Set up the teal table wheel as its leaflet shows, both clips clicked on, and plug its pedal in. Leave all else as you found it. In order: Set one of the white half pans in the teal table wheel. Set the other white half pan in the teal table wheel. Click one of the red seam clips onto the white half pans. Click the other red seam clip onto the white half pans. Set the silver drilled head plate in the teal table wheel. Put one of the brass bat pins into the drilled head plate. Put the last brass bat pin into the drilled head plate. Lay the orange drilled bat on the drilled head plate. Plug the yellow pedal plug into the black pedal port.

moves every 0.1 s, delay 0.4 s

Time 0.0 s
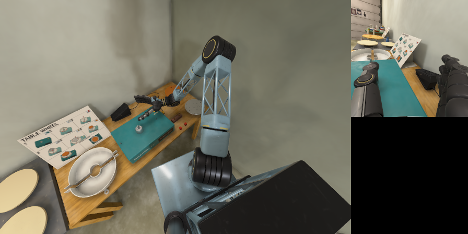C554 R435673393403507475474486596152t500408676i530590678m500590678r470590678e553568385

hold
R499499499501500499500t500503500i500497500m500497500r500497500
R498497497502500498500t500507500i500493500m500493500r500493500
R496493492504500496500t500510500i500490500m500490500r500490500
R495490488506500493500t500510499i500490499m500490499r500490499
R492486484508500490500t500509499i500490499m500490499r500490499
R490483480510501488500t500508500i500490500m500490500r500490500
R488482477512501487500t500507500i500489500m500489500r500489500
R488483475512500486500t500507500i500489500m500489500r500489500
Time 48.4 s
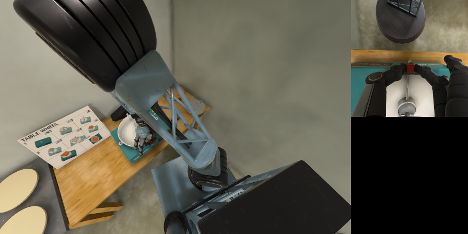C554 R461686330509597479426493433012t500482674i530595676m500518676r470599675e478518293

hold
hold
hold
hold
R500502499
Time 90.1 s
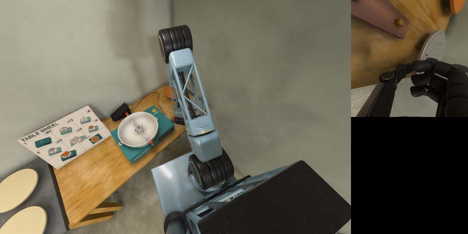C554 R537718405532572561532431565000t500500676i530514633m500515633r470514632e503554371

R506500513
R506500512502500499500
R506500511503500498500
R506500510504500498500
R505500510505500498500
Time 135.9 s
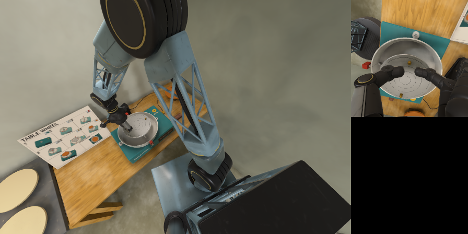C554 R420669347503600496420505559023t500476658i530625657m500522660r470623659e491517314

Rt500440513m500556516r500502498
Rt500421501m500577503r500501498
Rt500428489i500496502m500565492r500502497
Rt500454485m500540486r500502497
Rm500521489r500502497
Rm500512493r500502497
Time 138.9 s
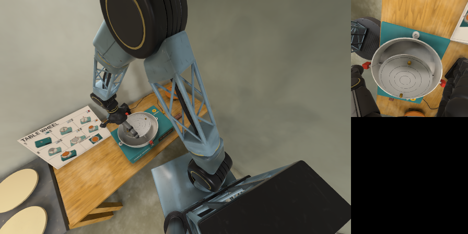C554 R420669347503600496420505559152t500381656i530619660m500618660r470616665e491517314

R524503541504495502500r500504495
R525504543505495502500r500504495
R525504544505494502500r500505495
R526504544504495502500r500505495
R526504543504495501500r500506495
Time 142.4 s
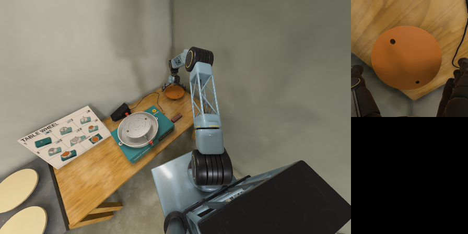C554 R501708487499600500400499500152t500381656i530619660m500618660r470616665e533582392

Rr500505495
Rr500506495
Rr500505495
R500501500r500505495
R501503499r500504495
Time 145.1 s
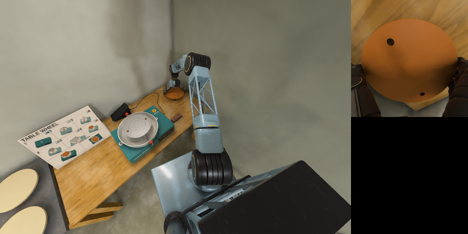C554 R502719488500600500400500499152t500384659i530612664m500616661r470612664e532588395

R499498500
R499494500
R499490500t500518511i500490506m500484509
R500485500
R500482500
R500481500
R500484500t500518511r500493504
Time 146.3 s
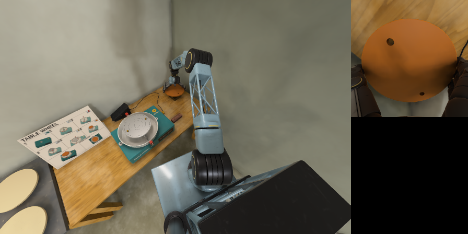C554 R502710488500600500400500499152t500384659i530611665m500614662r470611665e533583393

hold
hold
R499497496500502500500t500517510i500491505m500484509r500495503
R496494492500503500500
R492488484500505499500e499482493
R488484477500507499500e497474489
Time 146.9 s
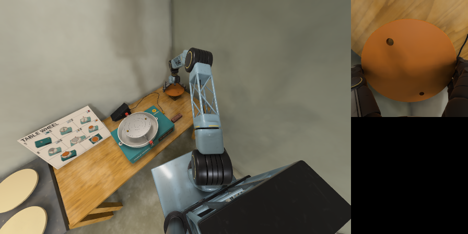C554 R502708488500600500400500499152t500383659i530610665m500614663r470610665e533582392

R484479470500509500500e493467484
R482477466500510500500e490464481
R482476464499511500500e488464479
R482476465499511500500m500483509r500496502
R481476465499511500500
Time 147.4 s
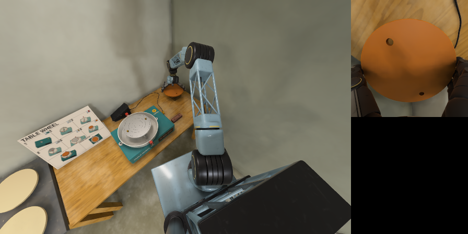C554 R498704480501600501400501508152t500383658i530610665m500614663r470610665e532574389

R482476465499511500500
R482476464499511500500
R481476464499511500500
R481476464499511500500
R482476465499511499500
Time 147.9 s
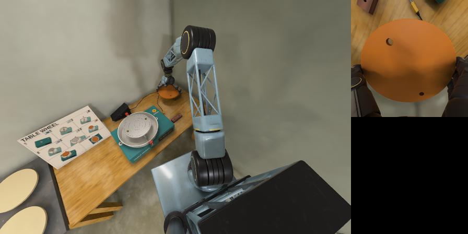C554 R488691461501600501404500529152t500383658i530610665m500613663r470610665e526555377

R482476465499510500500
R481477465499510500500
R482479464499511500500t500517510m500482510r500497502
R481481464499511500500
R481484463499511499500
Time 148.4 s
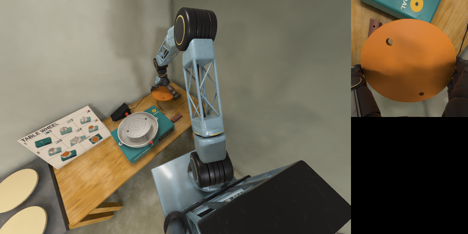C554 R478679441501600500413500549152t500383658i530610666m500613663r470610665e519539363

R480487462499511499500
R479492461500511500500
R480495460500511500500
R480497460499510500500
R478499460499510500500
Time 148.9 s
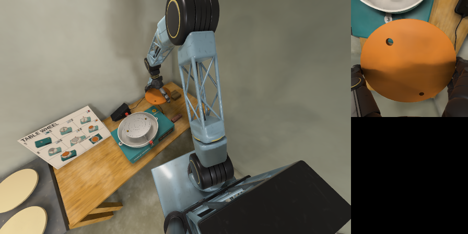C554 R467669422501600500425501566152t500383658i530610666m500613663r470610665e514527347

R479499459499511500500
R479499459499511500500
R479500459500510500500
R479501460500510500500
R479502460499511500500
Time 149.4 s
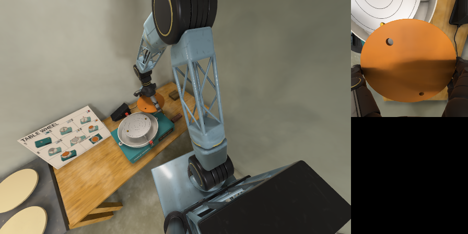C554 R456668400501600500440501580152t500383658i530610666m500613663r470610665e508520334

R480505460499511500500m500481511r500498502
R481508461499510500500
R481508464500510500500
R484507469500509500500
R488506475500507500500
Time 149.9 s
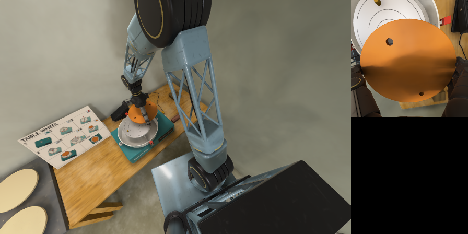C554 R444669378501600499459501591152t500383658i530610666m500613663r470610665e502517323

R492504484499504500500
R495502491499502500500
R498501496
hold
hold
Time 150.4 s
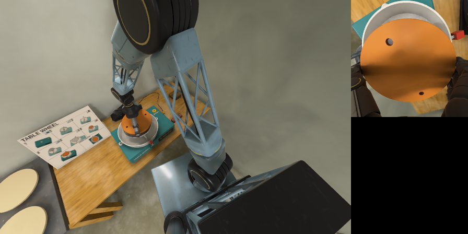C554 R436673361501600500474501597152t500383658i530610666m500613664r470610665e496516316

Rt500516511m500480511r500498501
hold
hold
R500499500r500499500
hold
hold
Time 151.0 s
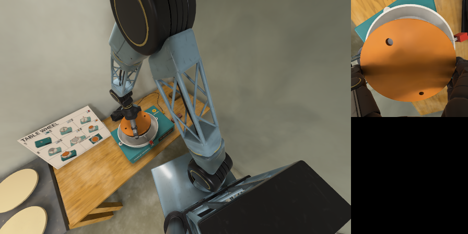C554 R435674360501600499475501597152t500382658i530610666m500613664r470610665e495517316

R500500500501500500500
R500502500
R499505500501500500500
R499506501502501500500
R500506501
R501506500501500499500
R501507501
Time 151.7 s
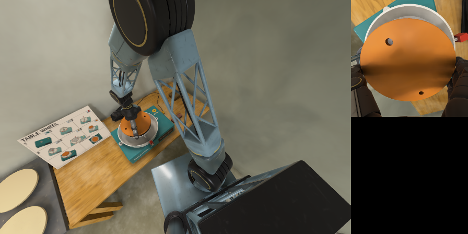C554 R435675360501600500475500597152t500382658i530609666m500613664r470610665e494517316

R499506500
R500505500
R500505500
R500505500
R500503500
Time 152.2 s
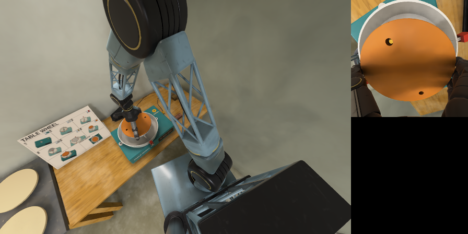C554 R435679360502600502476499597152t500382658i530609666m500613664r470610665e491518316

hold
hold
hold
R501501500t500508506i500496502m500490506r500500499
Rt500499500i500500501m500500501r500500501
Ri500501500m500501500r500501500
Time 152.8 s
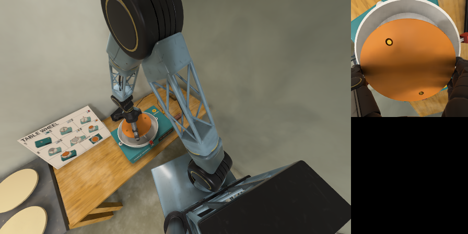C554 R435681360502600502476499597152t500382658i530609666m500613664r470610665e489520318

Rt500500499i500500499r500501499
Rt500500499i500500499m500499500r500501499
Rt500499498i500501498m500499500r500502498
Rt500498497i500504497m500499500r500504497
Rt500498498r500504498
hold
Rm500500501r500502499
Ri500501499
hold
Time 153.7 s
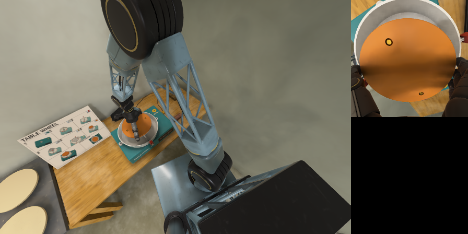C554 R435681360502600502476498597152t500379655i530613663m500615662r470613663e489520318

hold
R500496500m500499500
R500492500
R500485499t500501500i500503498m500500499r500501499
R500479500t500501501i500506496m500503498r500503498
R500475500t500502502i500506497m500503498
R500477500m500503498
R500483500
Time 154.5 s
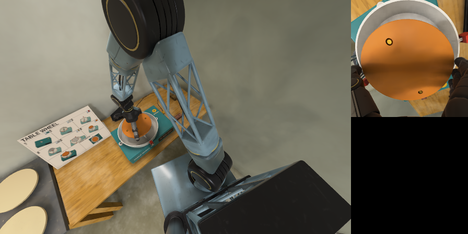C554 R435680360502600502476499597152t500378654i530613663m500614663r470616662e490519317

R500490500
R500495500m500501499
hold
hold
hold
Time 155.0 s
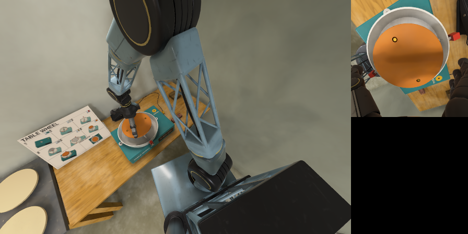C554 R435668360502600502476498597152t500380656i530619660m500617661r470617661e496515312

Rt500501501m500499501
Rt500507507i500502499m500493506r500503499
Rt500517514i500501500m500483512r500501500
Rt500523517i500504498m500476515r500502500
Rt500522515i500503499m500479513r500505497
Ri500503498
Rr500503498
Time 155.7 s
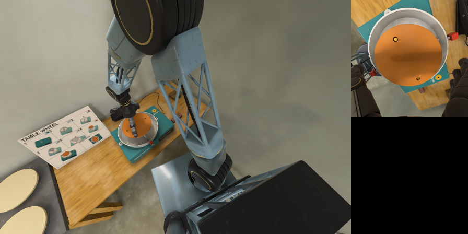C554 R435667360502600502476499597152t500383659i530620659m500615663r470620660e497514311

Rm500497501
hold
R501498502t500504500m500496500
R503494504500501501500t500503501m500496501
R507488508501503502500t500510504i500497503m500484505r500495504
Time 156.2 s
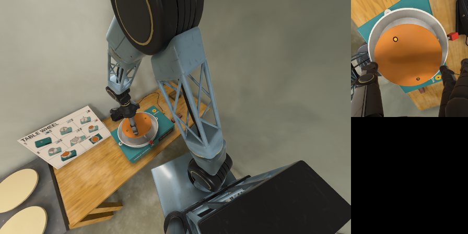C554 R435667360502600502476499597152t500406675i530624657m500592678r470625657e497514311

R511480513502505502500t500501500i500501500m500499500r500500499
R515472518503507503500t500502501i500500501m500496501r500501500
R518466523503509504500t500510503i500495504m500484503r500497503
R521462525504510504500t500499498i500500499m500503498r500502499
R521460526504510504500t500502500i500501499m500497500r500499501
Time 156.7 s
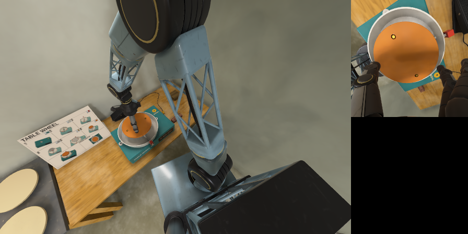C554 R437664363500600503479497598146t500413678i530623658m500582681r470622659e499513311

R521461526504510504500t500510502i500502498m500485502r500496503
R522462527504510503500t500497498i500506495m500504498r500501499
R522465527503510503500m500511497
R523469529503510503500i500505496
R525475532502510503500i500503497
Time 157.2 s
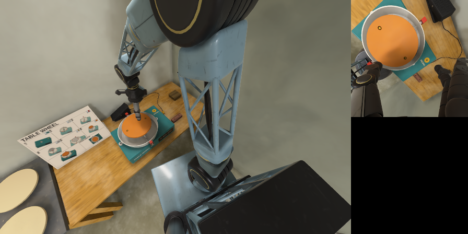C554 R447644376494599510497490599139t500416678i530619662m500578681r470623659e513507302

R527481535501510503500t500498499m500503499r500501499
R528487537500510502500
R530494538500510501500
R531498540500510502500
R532500541499510502500
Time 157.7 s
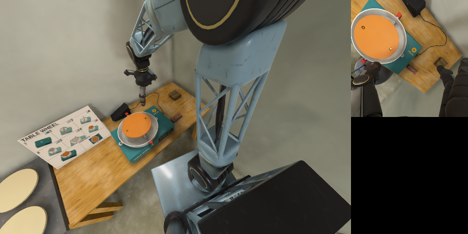C554 R460627392490598516516485598148t500413676i530623658m500585679r470624658e523504296

R532501540499510501500
R530502539499510501500
R527507536498510501500
R524514531498510500500
R518523524497510499500
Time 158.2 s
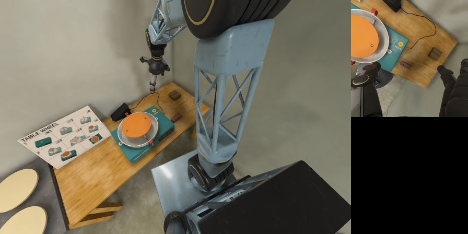C554 R476625413489598516535488593150t500412676i530624657m500586678r470625657e523506304

R512530516496510498500
R508538511496510497500
R504546506495510496500
R500550502494510496500
R499551501494510496500
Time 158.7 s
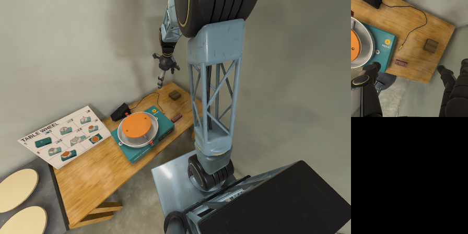C554 R489632429492599513552493585150t500412676i530624657m500586678r470625657e519511319

R500551500494510496500
R500551500494510496500
R499552500494510495500
R499552500494510495500
R500551501494510496500
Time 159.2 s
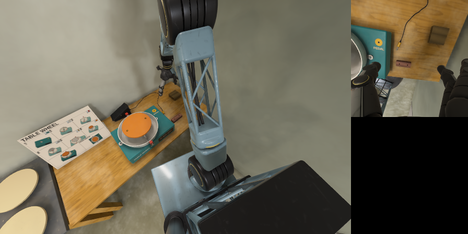C554 R491658431500600502567498574150t500412676i530624657m500586678r470625657e509521335

R501552501494510496500
R500551501495509496500
R499548500495509496500
R500541500495508497500
R500534501496507498500
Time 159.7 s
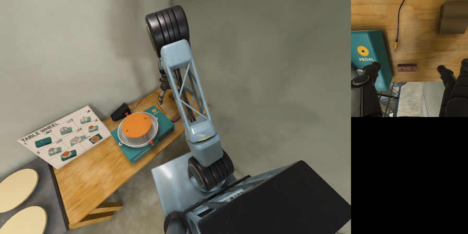C554 R491686431508599489580500560150t500412676i530624657m500586678r470625657e498537353

R500525500498505498500
R500515500499503499500
R500507500
R501503500
R500501500500500500500
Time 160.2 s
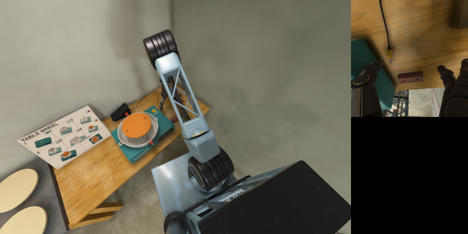C554 R490709431511597478588500547150t500412676i530624657m500586678r470625657e490556367

hold
hold
hold
R499502501500500499500
R498504502501501499500
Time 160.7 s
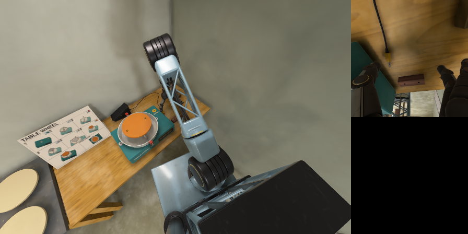C554 R490712431512597477589500546150t500412676i530624657m500586678r470625657e489560369

R496507503501502498500
R496509503501502498500
R497512502
R499513501500500499500
R500512501
R499510500
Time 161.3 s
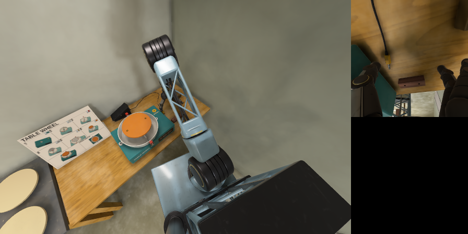C554 R490714432513597478590498544150t500412676i530624657m500586678r470625657e487562370

R500507499
R501504500
R500502500
hold
hold
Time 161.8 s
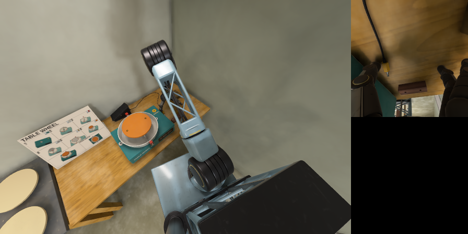C554 R489720433515596478590497544150t500412676i530624657m500586678r470625657e484567372

hold
Rt500505500m500497500
R500499500t500508500m500494500
R501499500t500511500m500491500
R502500501t500511500m500490499
R503500501t500509500m500489499
R503501501t500507500m500489499
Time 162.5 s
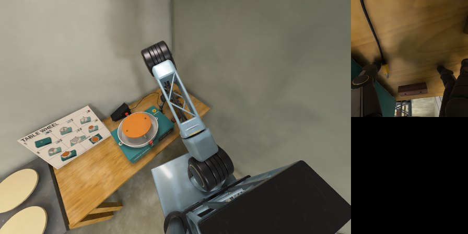C554 R489721433514596478590497544147t500414676i530624657m500584678r470625657e484568372

R503501501t500507500m500490500
R503501501t500507500m500494500e504499502
R504501502t500509500m500495500e504500502
R504501502t500501502i500499501m500491501r500498502
R503501501t500499501i500496504r500495504
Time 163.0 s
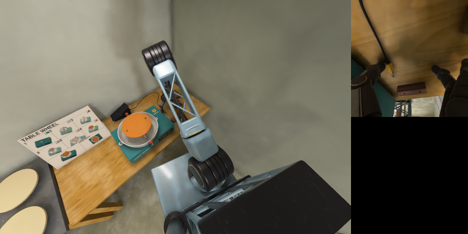C554 R490721433514596478590497544119t500425676i530624657m500568678r470625657e485568372

R503501501t500504501i500494505m500490500r500494505
R504501501t500506500i500495504m500492500
R504501502t500509500i500503497m500506500r500504496
R504501502t500509499m500509500
R503501501t500508499r500505496
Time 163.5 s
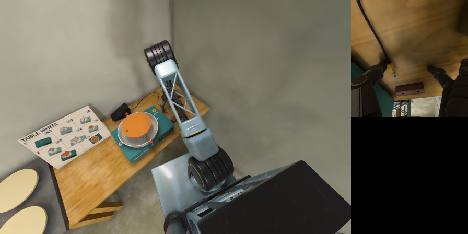C554 R491721434514596478590497544105t500428676i530623659m500557678r470622660e487568373

R502501501t500507499
R502501501
hold
hold
Rt500502501
